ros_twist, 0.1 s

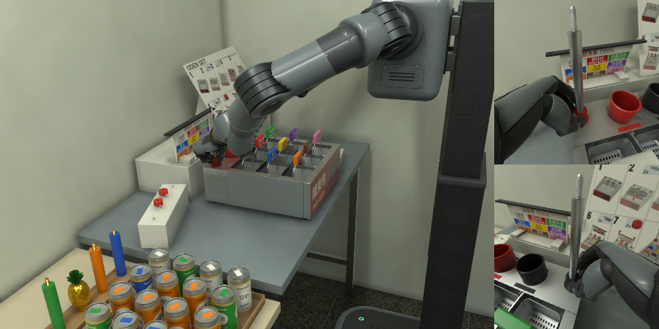R 592 -215 161, 1 52 -86, 100 -2 0, 17, tips 17 28 123, 25 64 125, 6 60 124, -14 43 57. L 597 71 158, 4 -52 -85, -100 -7 0, 17, tips 17 -31 123, 25 -66 124, 6 -63 124, -14 -43 56. Base. Camera -81 1285 741, 39 -83 -40, -91 -40 -5

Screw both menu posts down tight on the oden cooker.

right_twist: {linear: {x: 0.000, y: 0.000, z: 0.000}, angular: {x: 0.00, y: 0.00, z: 0.00}}
right_gripper: {position: 0.016}
right_thumb: {thumb_x: -0.025, thumb_y: -0.085, thumb_z: 0.020}
right_index: {index_x: 0.005, index_y: 0.056, index_z: 0.015}
right_middle: {middle_x: 0.000, middle_y: 0.035, middle_z: 0.010}
right_ring: {ring_x: 0.000, ring_y: 0.000, ring_z: 0.000}
left_twist: {linear: {x: -0.001, y: 0.002, z: 0.004}, angular: {x: 0.00, y: 0.00, z: 0.00}}
left_gripper: {position: 0.004}
left_thumb: {thumb_x: 0.000, thumb_y: 0.082, thumb_z: 0.021}
left_index: {index_x: 0.005, index_y: -0.051, index_z: 0.010}
left_middle: {middle_x: 0.000, middle_y: -0.035, middle_z: 0.010}
left_ring: {ring_x: 0.000, ring_y: 0.000, ring_z: 0.000}
cmd_vel: {linear: {x: 0.000, y: 0.000}, angular: {z: 0.00}}
